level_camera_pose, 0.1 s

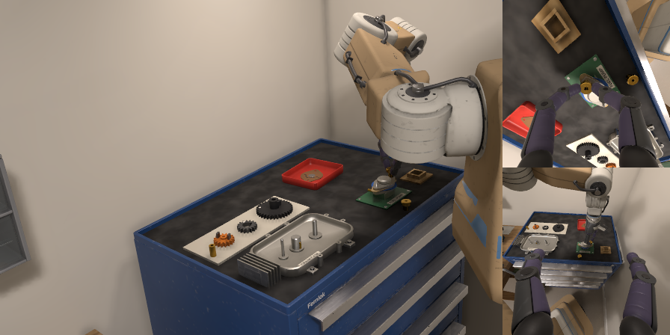R 438 310 1078, -64 50 59, 68 0 74, 126, tips 0 -74 146, 0 74 147. L 270 569 1271, 0 100 0, 22 0 -98, 14, tips 0 16 146, 0 -15 146. Base. Camera 634, -4 39 92, 100 10 0
R609577520436550559568500574126t500500500i500500500 L568642568500600500522500402014t500500500i500500500 B500500500

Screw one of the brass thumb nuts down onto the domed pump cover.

L568642568500600500497500400000t500482492i500526487
